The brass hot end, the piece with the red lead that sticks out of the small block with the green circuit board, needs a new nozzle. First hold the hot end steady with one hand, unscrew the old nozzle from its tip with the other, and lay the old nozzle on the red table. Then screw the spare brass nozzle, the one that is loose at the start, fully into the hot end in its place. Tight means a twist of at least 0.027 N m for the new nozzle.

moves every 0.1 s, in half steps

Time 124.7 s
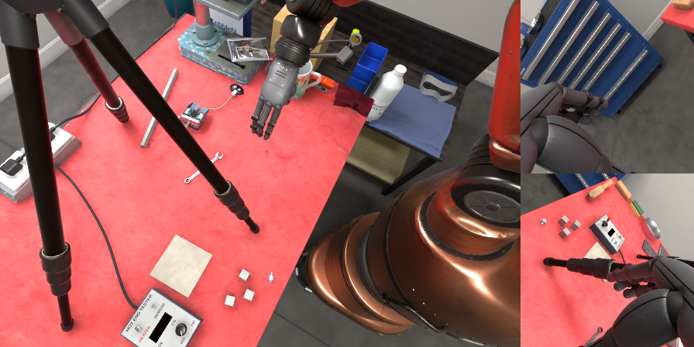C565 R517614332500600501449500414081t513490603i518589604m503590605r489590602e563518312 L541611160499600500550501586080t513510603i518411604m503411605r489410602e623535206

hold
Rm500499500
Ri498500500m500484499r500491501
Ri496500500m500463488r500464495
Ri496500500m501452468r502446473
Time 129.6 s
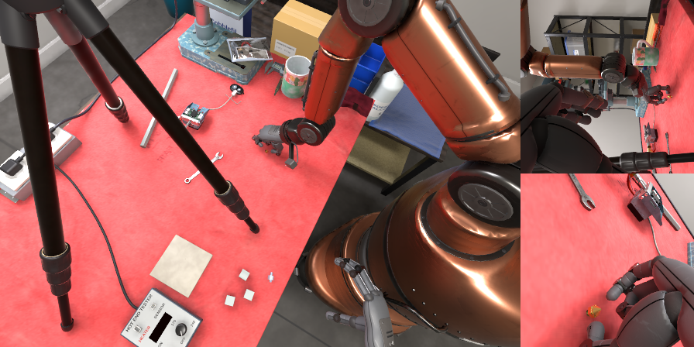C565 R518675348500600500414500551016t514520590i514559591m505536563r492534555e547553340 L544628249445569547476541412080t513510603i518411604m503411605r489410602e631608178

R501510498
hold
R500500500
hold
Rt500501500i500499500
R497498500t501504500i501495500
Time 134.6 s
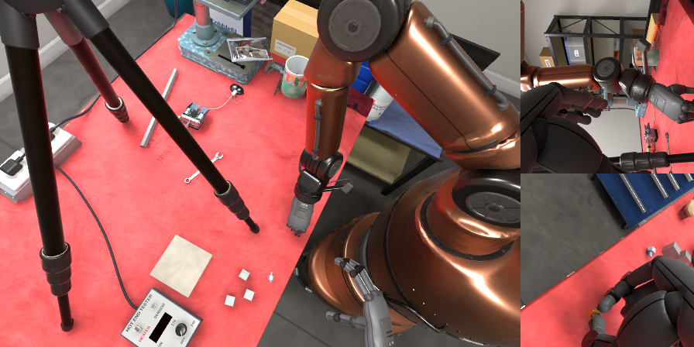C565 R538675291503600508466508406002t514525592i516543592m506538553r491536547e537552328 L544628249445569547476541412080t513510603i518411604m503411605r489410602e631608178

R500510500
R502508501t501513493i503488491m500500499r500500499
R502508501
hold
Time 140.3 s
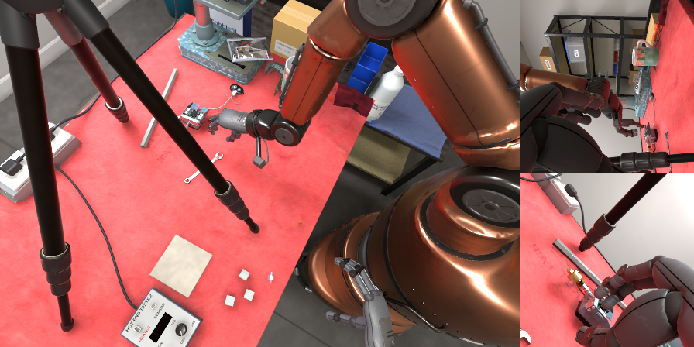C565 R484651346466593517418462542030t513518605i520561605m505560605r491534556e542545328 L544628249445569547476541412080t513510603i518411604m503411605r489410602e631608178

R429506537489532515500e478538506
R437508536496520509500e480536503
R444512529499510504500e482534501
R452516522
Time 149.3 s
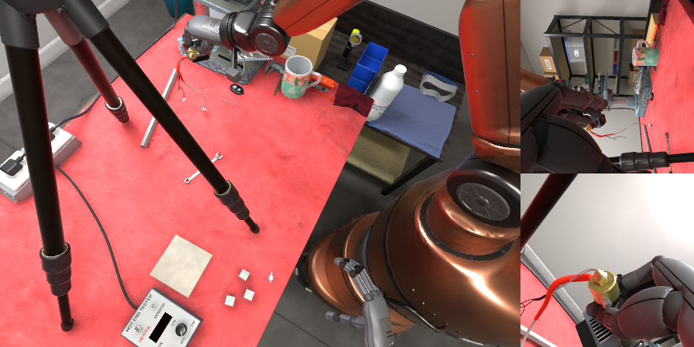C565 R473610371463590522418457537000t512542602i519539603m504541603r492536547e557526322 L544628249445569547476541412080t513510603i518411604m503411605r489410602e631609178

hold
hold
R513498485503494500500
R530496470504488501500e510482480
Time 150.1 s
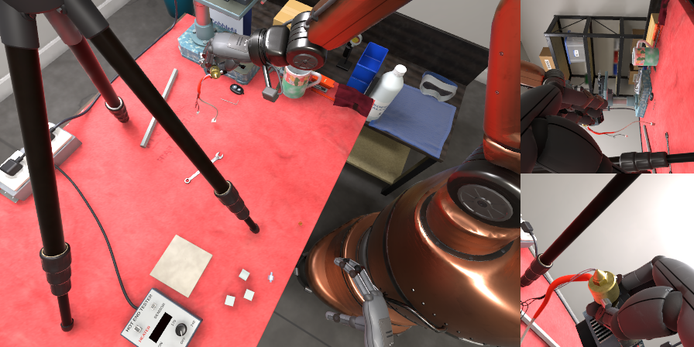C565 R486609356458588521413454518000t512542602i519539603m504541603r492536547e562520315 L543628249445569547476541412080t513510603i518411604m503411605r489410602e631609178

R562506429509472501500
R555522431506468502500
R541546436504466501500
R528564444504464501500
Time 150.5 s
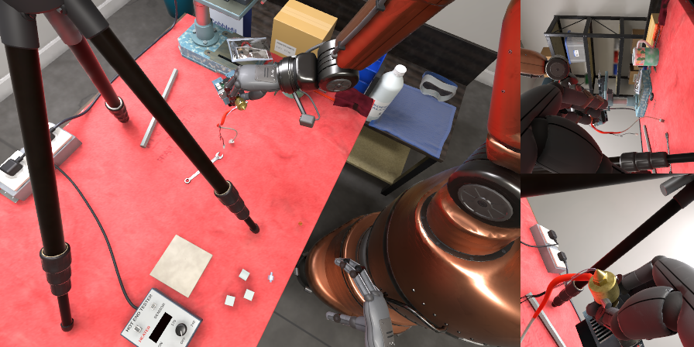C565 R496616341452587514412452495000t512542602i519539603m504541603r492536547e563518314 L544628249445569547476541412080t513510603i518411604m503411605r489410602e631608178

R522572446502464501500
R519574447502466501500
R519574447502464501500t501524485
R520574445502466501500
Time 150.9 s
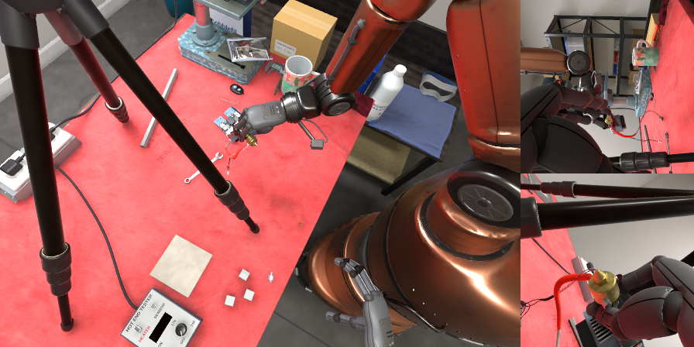C565 R500632329449586502417452471000t512542602i519539603m504541603r492536547e555529325 L544628249445569547476541412080t513510603i518411604m503411605r489410602e631608178

R528570448500472503500
R538566448499480504500
R551560450498490503500
R560554455495500504500
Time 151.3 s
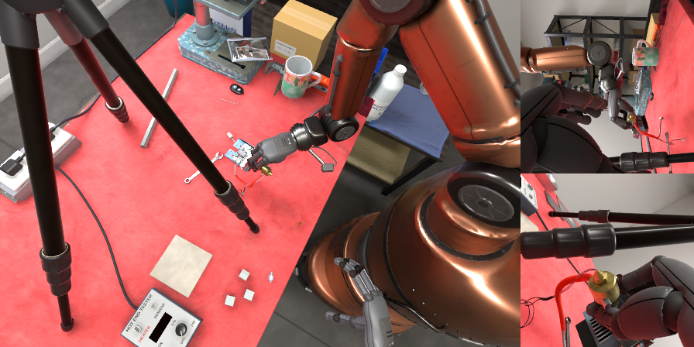C565 R509647318447585495423449462000t512542602i519539603m504541603r492536547e549543334 L544628249445569547476541412080t513510603i518411604m503411605r489410602e631608178

R562548459493504502500
R560544462495504504500t500524485
R550542465496504505500
R541540471496504505500
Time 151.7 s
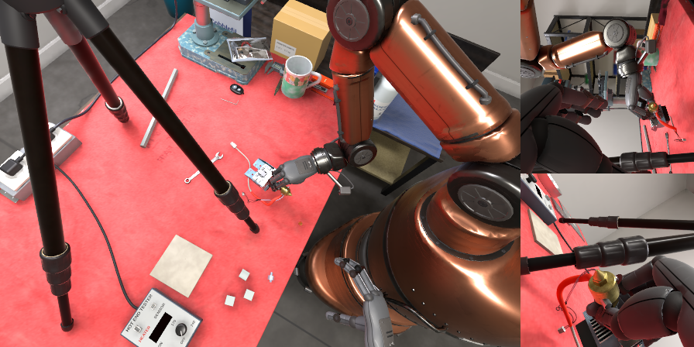C565 R521657310444583494423445467000t512542602i519539603m504541603r492536547e545561343 L544628249445569547476541412080t513510603i518411604m503411605r489410602e631608178

R535536476496502505500
R529532481498502506500
R521526485
R515520489500500503500
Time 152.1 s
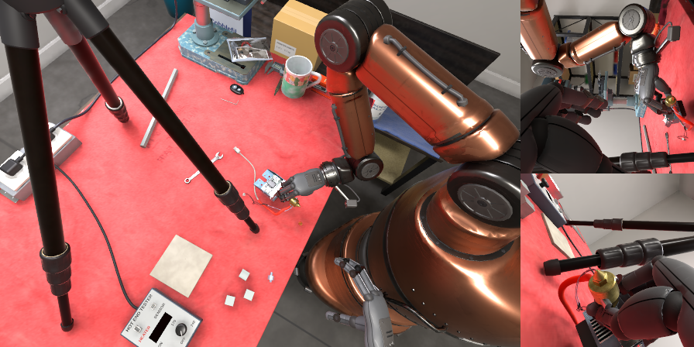C565 R527664306441581493425442468000t512542602i519539603m504541603r492536547e545576347 L544628249445569547476541412080t513510603i518411604m503411605r489410602e631608178

R509510494500500503500
hold
R500498500
hold
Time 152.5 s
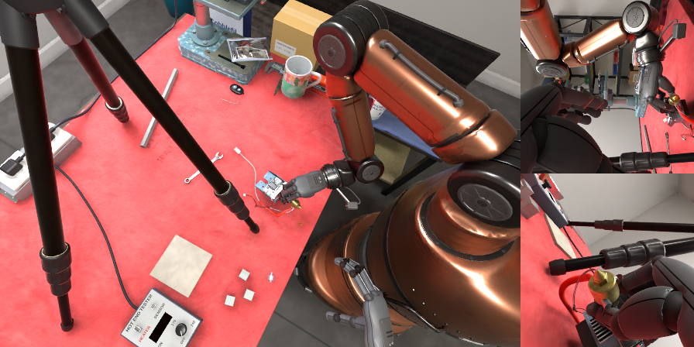C565 R527665305440580493425442468000t512542602i519539603m504541603r492536547e545579348 L544628249445569547476541412080t513510603i518411604m503411605r489410602e631608178

hold
hold
hold
hold
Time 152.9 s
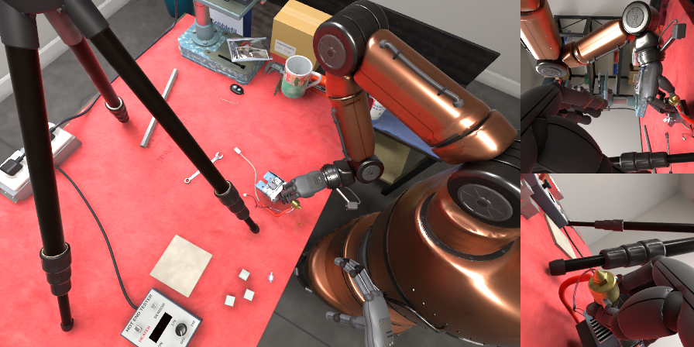C565 R527665305440580493425442468000t512542602i519539603m504541603r492536547e545579348 L544628249445569547476541412080t513510603i518411604m503411605r489410602e631608178

hold
Rt499523485
hold
hold
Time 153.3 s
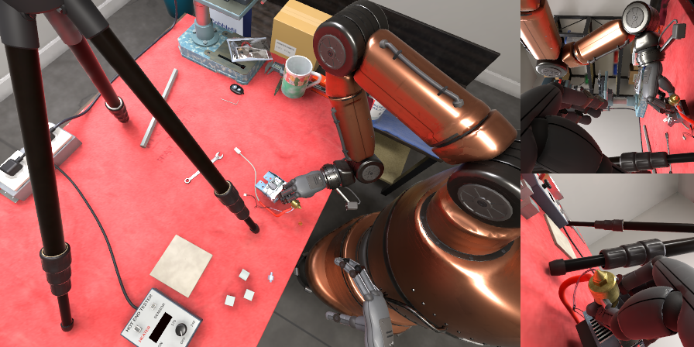C565 R527665305440580493425442468000t512542602i519539603m504541603r492536547e545579348 L544628249445569547476541412080t513510603i518411604m503411605r489410602e631608178

Rt499523486
hold
hold
hold
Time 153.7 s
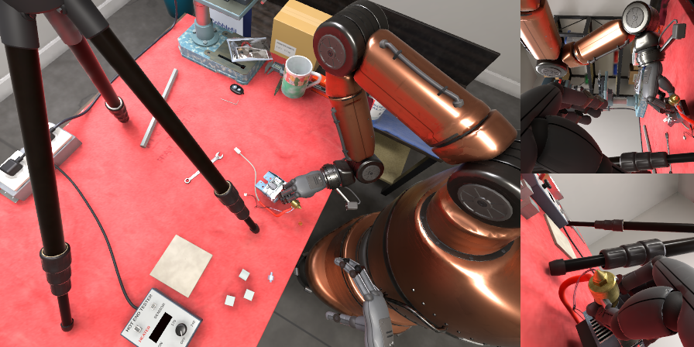C565 R527665305440580493425442468000t512542602i519539603m504541603r492536547e545579348 L544628249445569547476541412080t513510603i518411604m503411605r489410602e631608178

hold
hold
hold
hold
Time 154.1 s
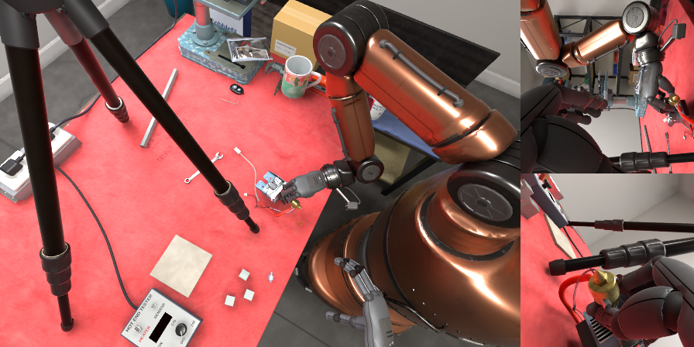C565 R527665305440580493425442468000t512542602i519539603m504541603r492536547e545579348 L544628249445569547476541412080t513510603i518411604m503411605r489410602e631608178

hold
hold
hold
hold
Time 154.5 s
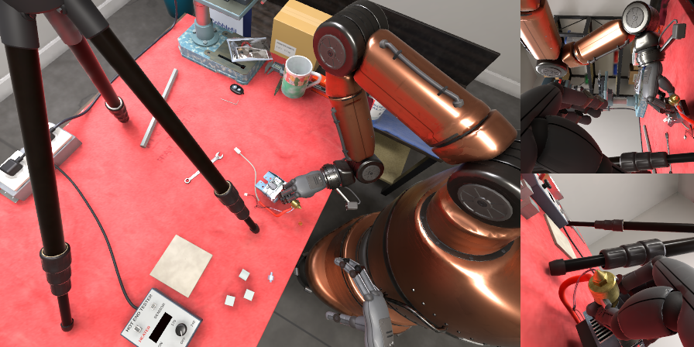C565 R527665305440580493425442468000t512542602i519539603m504541603r492536547e545579348 L544628249445569547476541412080t513510603i518411604m503411605r489410602e631608178

Rt498523486
hold
hold
R500500500502500501500
R500510500505502506500
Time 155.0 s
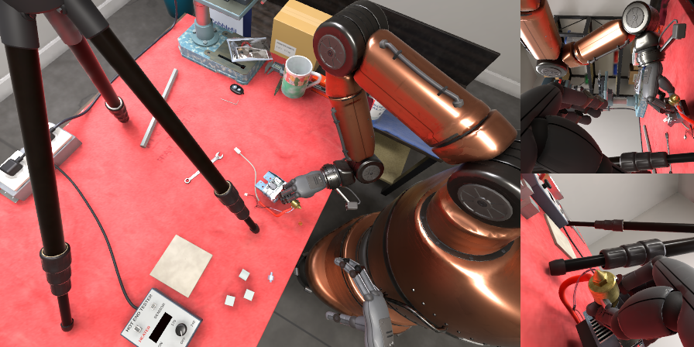C565 R527665305440580494425442468000t512542602i519539603m504541603r492536547e545579348 L544628249445569547476541412080t513510603i518411604m503411605r489410602e631608178

R502518501507504510500
R502518501
R500514500503502502500
R501508498
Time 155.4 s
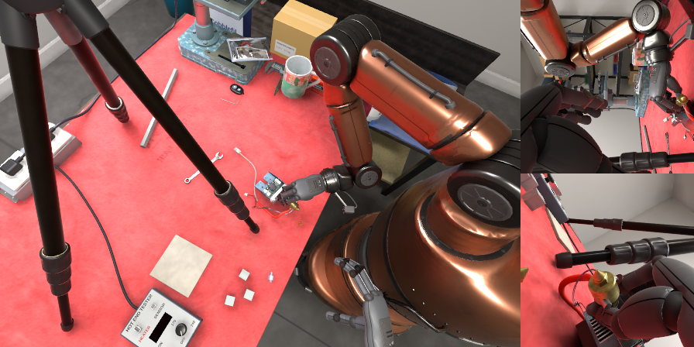C565 R527669305437577498427439468000t512542602i519539603m504541603r492536547e546586348 L544628249445569547476541412080t513510603i518411604m503411605r489410602e631608178

hold
Rm499485490
hold
R500500500t498518490i497488494m499488493
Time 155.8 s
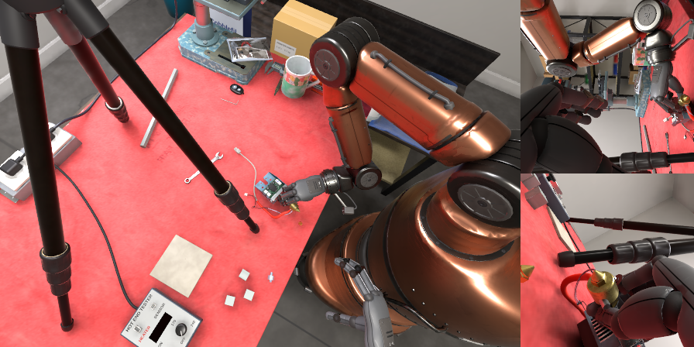C565 R527669305436577498427439468000t512542602i519539603m505541603r492536547e546587348 L544628249445569547476541412080t513510603i518411604m503411605r489410602e631608178

Rt499506497i499496498m500496498
Rt500499500i500501500m500501500
Rt500497500i500503500m500503500
Rt500495500i500504500m500506500
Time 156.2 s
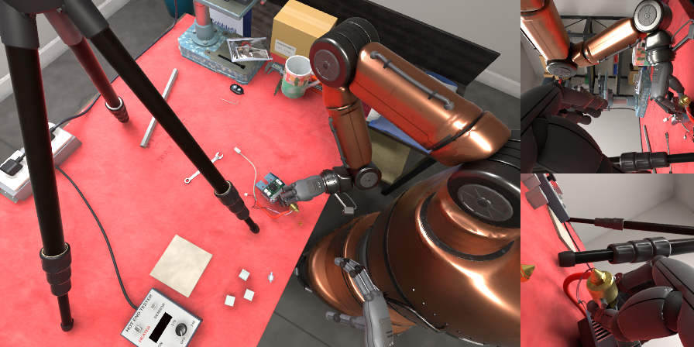C565 R527669305436577498427440468000t512541602i520543604m505542604r492536547e546587348 L544628249445569547476541412080t513510603i518411604m503411605r489410602e631608178

Rt500480501i500516500m500517501r500499504
Rt500479503i501515501m500516502
Ri500513501m500515501r500499504
Rt500491501i500506501m501510501r500499504
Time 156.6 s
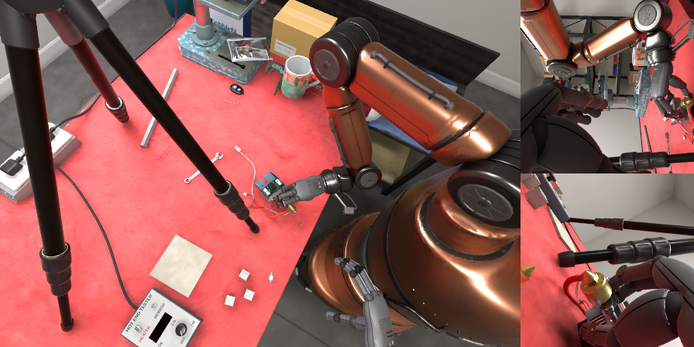C565 R527669305436577498427440468025t512521604i520558605m505559605r492535551e546587348 L544628249445569547476541412080t513510603i518411604m503411605r489410602e631608178

Rr500499504
Ri500502500m501505501r500499504
Ri500501500m500500501
Rm500498500
Rt500499500m500497499
Rm500498499
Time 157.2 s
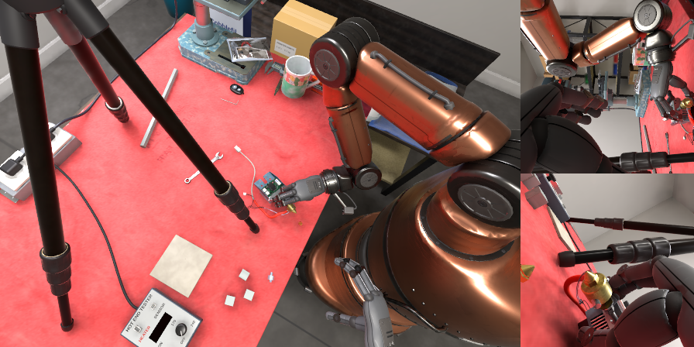C565 R527669305436577498427440468030t512518604i520560605m506561605r492534556e546587348 L544628249445569547476541412080t513510603i518411604m503411605r489410602e631608178

hold
hold
R500498500494492488500
R498498499488484479500
R497498498488482476500
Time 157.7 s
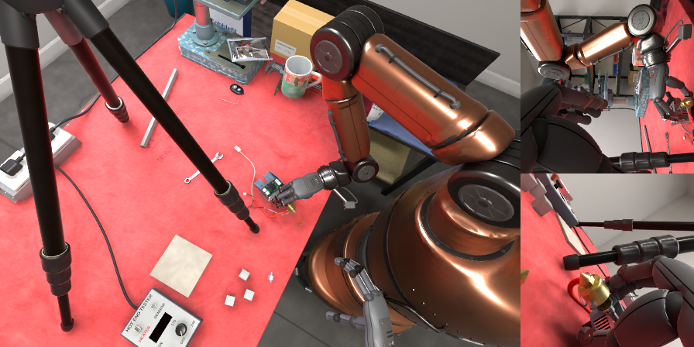C565 R527669305445583489424445465030t512518604i520560605m506561605r492534556e544581347 L544628249445569547476541412080t513510603i518411604m503411605r489410602e631608178

R497500498489484475500
R496500499488484476500
R496498499488484476500
R498498499490488480500
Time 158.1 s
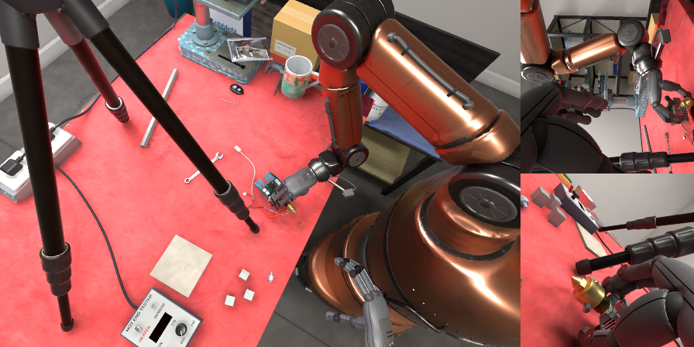C565 R527669304461589477420455461030t512518604i520560605m506561605r492534556e542570343 L544628249445569547476541412080t513510603i518411604m503411605r489410602e631608178

R500500497492490487500
hold
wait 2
Rt500504500i500496500m500496500
hold
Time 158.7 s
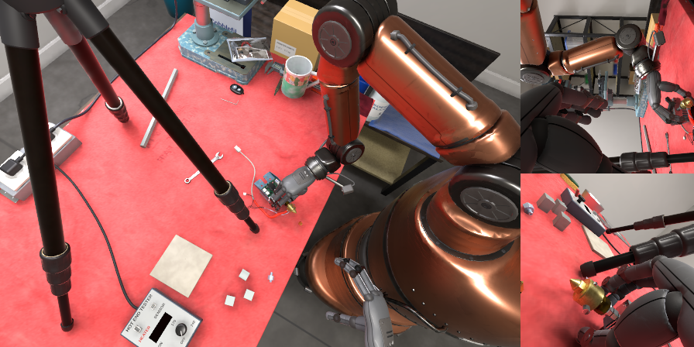C565 R527669304467590473419458459029t512519604i520560605m506561605r492534556e541567341 L544628249445569547476541412080t513510603i518411604m503411605r489410602e631608178

Ri500495500m500496500
Rt500503500i500495500m500496500
Rt500503500i500496500m500496500
Rt500503500i500495500m500496500
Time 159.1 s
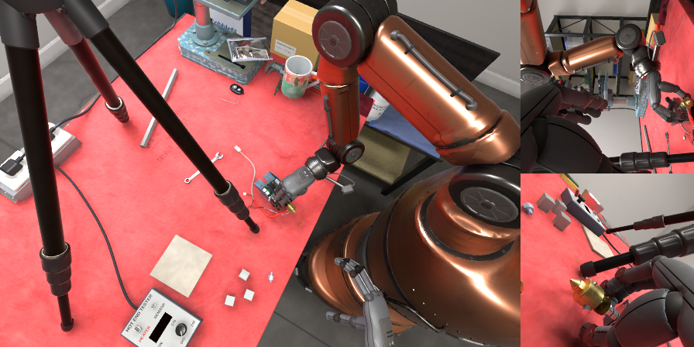C565 R527669304467590473419458459019t512523604i520554605m506555605r492534556e541567341 L544628249445569547476541412080t513510603i518411604m503411605r489410602e631608178

Rt500503500i500495500m500496500
Rt500503500i500495500m500496500
Rt500503500i500495500m500496500
Rt500504500i500495500m500496500
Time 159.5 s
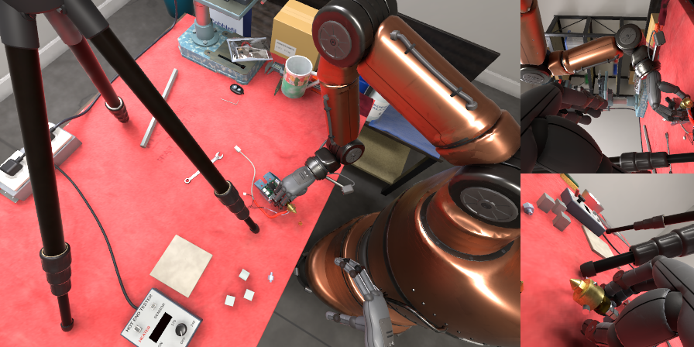C565 R527669304467590473419458459011t513526604i520548605m506551605r492534556e541567341 L544628249445569547476541412080t513510603i518411604m503411605r489410602e631608178

Rt500504500i500495500m500496500
Rt500504500i500495500m500496500
Rt500504500m500496500
Rt500504500i500499499m500495500
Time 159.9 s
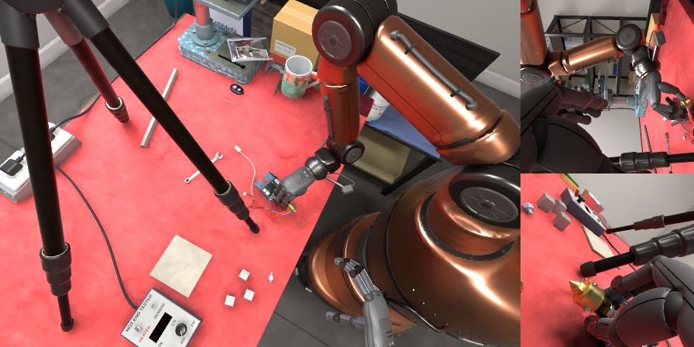C565 R527669304467590473419458459002t513531604i520544606m506546605r492534556e541567341 L544628249445569547476541412080t513510603i518411604m503411605r489410602e631608178

Rt500504500m500496500
Rt501506498i499495498m499498499
Rt502517492i497490496m499494495r500500498
Rt503522489i496487495m499491494
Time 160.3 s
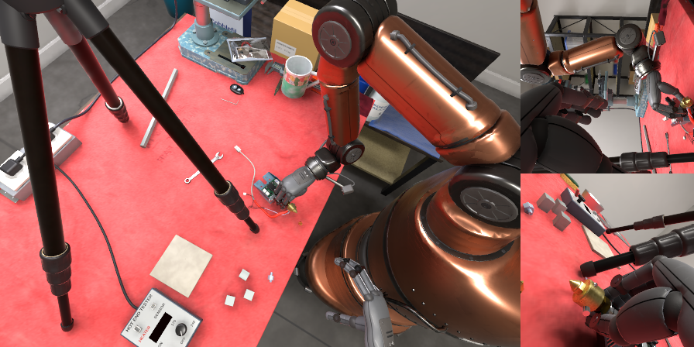C565 R527669304467590473419458459000t513535603i520541605m505542604r492534555e541567341 L544628249445569547476541412080t513510603i518411604m503411605r489410602e631608178

Rt503524487i495486494m499490494r500500497
Rt503518491i496487494m499493496
Rt501512495i496489495m499496498r500500498
Rr500500498
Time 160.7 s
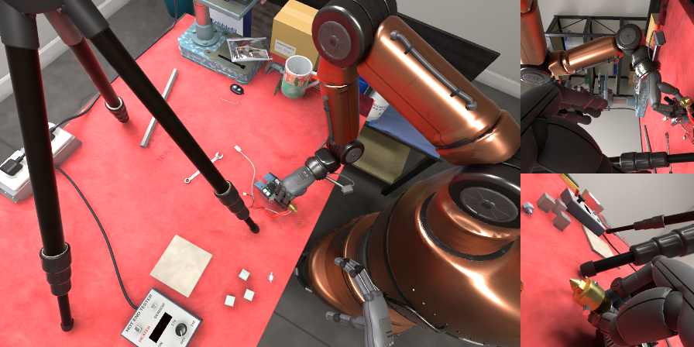C565 R527670304467590473419458459000t513536602i519541605m506540602r492534552e541567341 L544628249445569547476541412080t513510603i518411604m503411605r489410602e631608178

Rr500500498
Rr500500498
R500498500500500497500t502514494r500500498
R498494503495500494500r500500498
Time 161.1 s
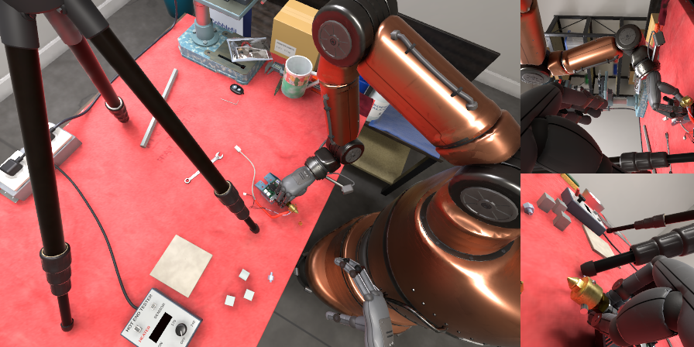C565 R527669304469591472419459459000t512536603i517541605m506540603r492534550e541567341 L544628249445569547476541412080t513510603i518411604m503411605r489410602e631608178

R496490505488500489500r500501498
R494488508482500484500
R493486510478500479500r500501499
R488484513475500477500r500501499
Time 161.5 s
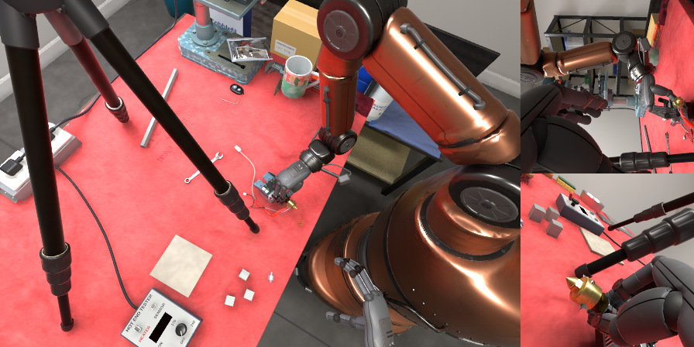C565 R526667305480589459414465464000t512536603i517541605m506540603r492535548e542562340 L544628249445569547476541412080t513510603i518411604m503411605r489410602e631608178

R487484515472500474500t503518491i499488494m498494497
R487484515472500474500t503522489i498486493m498493496
R487486515472500474500t504525486i497484492m499491494
R487488515472500474500t505526484i495484491m500490493
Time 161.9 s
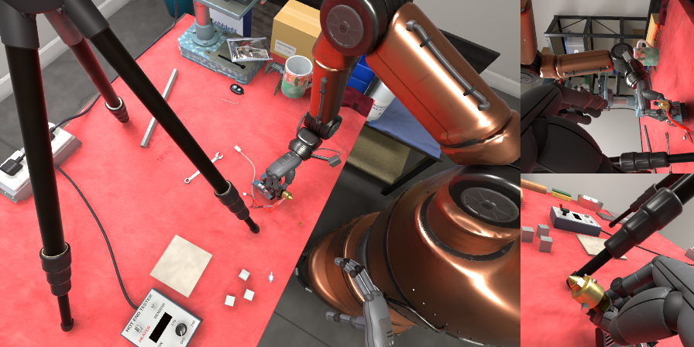C565 R523663308497580440408475471000t512539602i520539605m504539602r492536547e542560339 L544628249445569547476541412080t513510603i518411604m503411605r489410602e631608178

R488492513475502477500t506528482i493482490m500489492
R490494510481502481500t506528481i493481489m500488492
R494496508485500487500
R496498505493500492500
